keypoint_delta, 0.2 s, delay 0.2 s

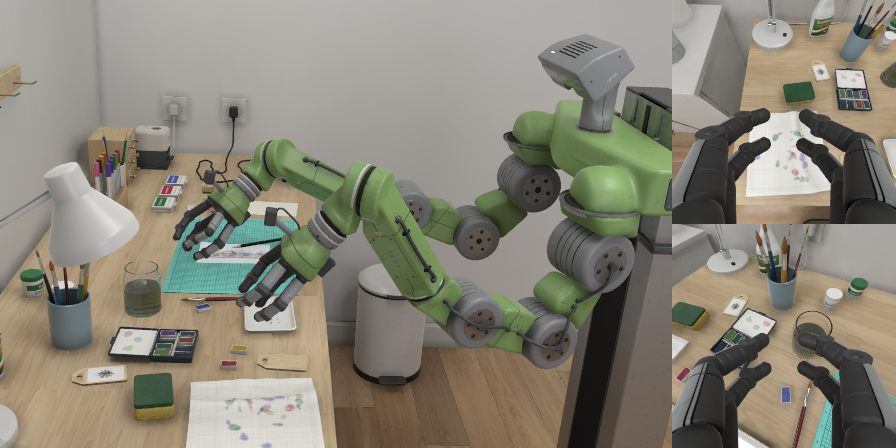R -266 652 1501, -66 63 -41, -53 0 85, 30, tips 18 -23 146, 18 23 147, -18 23 147, -18 -23 147. L -101 581 1131, -67 74 -3, -5 0 100, 30, tips 18 23 146, 18 -23 146, -18 -23 146, -18 23 146. Camera 811, 2 37 93, 100 -5 0

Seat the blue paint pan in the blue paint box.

R501529500502500497497499504t500499500i500501500m500501500r500499500 L500528500500500504500500495t500500500i500500500m500500500r500500500
